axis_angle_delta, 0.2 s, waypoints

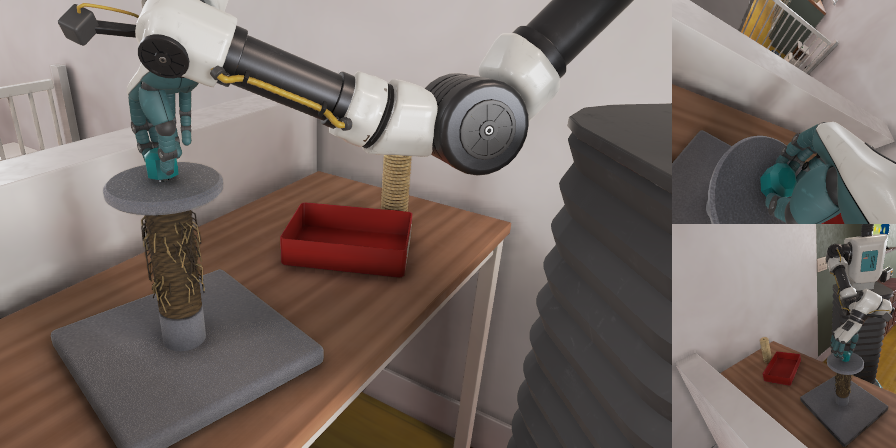R 586 -256 305, 0 0 -100, 48 -88 0, 30, tips 15 25 124, 21 71 125, 4 70 125, -12 64 121, -28 66 109. Base. Camera 455 419 536, -12 -89 -44, -99 12 1

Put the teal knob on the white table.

position: 0.0 -0.1 0.0; rotation: 0.01 0.01 1.00 24.8; gripper: 1.5; thumb: 0.1 2.0 -0.6; index: -0.1 -1.4 -0.3; middle: 0.1 -0.7 -0.2; ring: 0.0 0.0 0.0; little: 0.0 0.0 0.0
base: 0.0 0.0 0.0
